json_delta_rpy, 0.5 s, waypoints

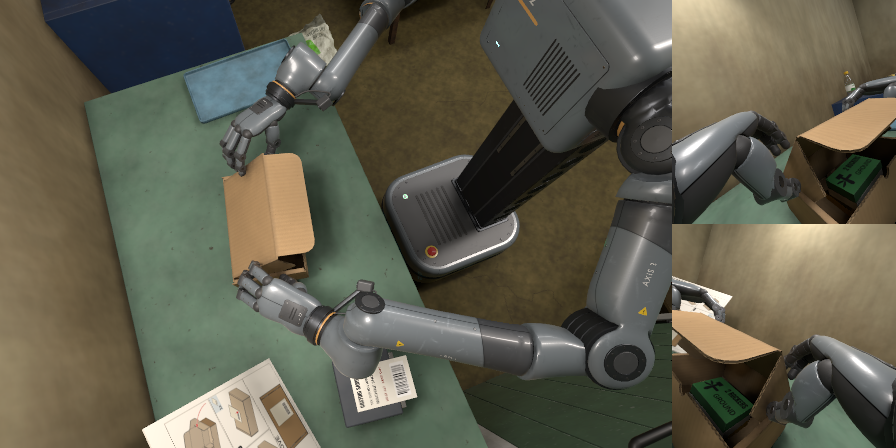R 618 -103 926, 42 48 -77, 82 15 55, 46, tips 18 16 124, 26 79 125, 6 78 125, -15 79 121. L 659 135 946, 20 -62 -76, -71 44 -55, 45, tips 16 -16 123, 26 -77 125, 6 -78 125, -15 -78 121. Base. Camera 579 294 1657, -10 -28 -96, -93 37 -1

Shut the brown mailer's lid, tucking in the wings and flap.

{"right": {"position": {"x": -0.2, "y": 0.1, "z": -0.6}, "rotation": {"roll": -0.1, "pitch": 0.0, "yaw": 0.0}, "grip": 0.47, "thumb": {"thumb_x": -0.4, "thumb_y": -0.1, "thumb_z": 0.0}, "index": {"index_x": 0.0, "index_y": -3.0, "index_z": -1.0}, "middle": {"middle_x": 0.0, "middle_y": -0.2, "middle_z": 0.0}, "ring": {"ring_x": -0.3, "ring_y": 0.4, "ring_z": 0.0}}, "left": {"position": {"x": -13.8, "y": 9.1, "z": 34.6}, "rotation": {"roll": 23.1, "pitch": -0.2, "yaw": -24.0}, "grip": 0.48, "thumb": {"thumb_x": 0.0, "thumb_y": 0.7, "thumb_z": 0.0}, "index": {"index_x": -0.1, "index_y": -0.4, "index_z": -0.1}, "middle": {"middle_x": 0.0, "middle_y": -0.2, "middle_z": -0.1}, "ring": {"ring_x": 0.4, "ring_y": 0.9, "ring_z": 0.2}}}
